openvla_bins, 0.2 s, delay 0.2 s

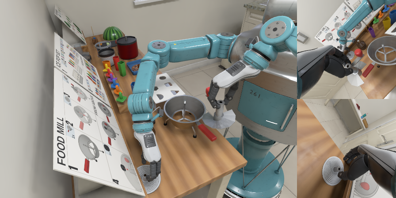R -3 232 607, -17 83 53, 38 55 -74, 42, tips 15 18 125, 24 75 125, 6 76 125. L 223 10 552, 8 77 63, 97 -20 12, 13, tips 16 -33 125, 23 -61 125, 7 -61 126. Base. Camera 1404, -8 -77 -63

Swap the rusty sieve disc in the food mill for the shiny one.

127 136 133 128 128 128 69 128 130 128 128 125 128 128 125 128 128 128 128 128 128 128 0 128 128 128 128 128 128 128 128 128 128 128 128
